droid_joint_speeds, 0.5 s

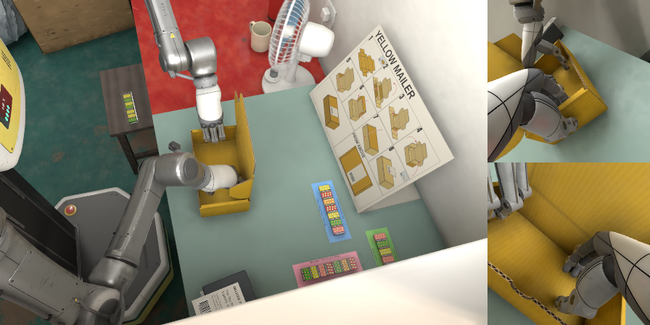R joints 13 23 -58 104 -8 -72 64, 493 -77 800, -3 1 -100, 100 6 -3, 40, tips 14 23 134, 25 78 136, 6 79 135, -11 79 131. L joints 56 48 -100 106 66 -17 -22, 499 95 821, 10 -6 -99, 6 100 -6, 6, tips 18 -47 132, 25 -68 135, 7 -69 135, -11 -70 131. Torso joints 864. Base. Camera 411 -518 1823, 14 44 -89, 97 -23 4

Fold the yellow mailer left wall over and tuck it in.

[0.00, -0.01, 0.00, -0.04, -0.01, 0.04, 0.01, 0.61, 0.000, 0.000, 0.000, 0.000, 0.000, 0.000, 0.000, -0.002, 0.000, 0.000, 0.000, 0.000, -0.03, 0.03, 0.12, 0.11, -0.18, -0.22, 0.25, 0.85, -0.004, 0.023, 0.003, 0.000, -0.017, 0.001, 0.000, -0.015, 0.001, 0.000, -0.016, 0.000, 0.000, 0.000, 0.000, 0.000]
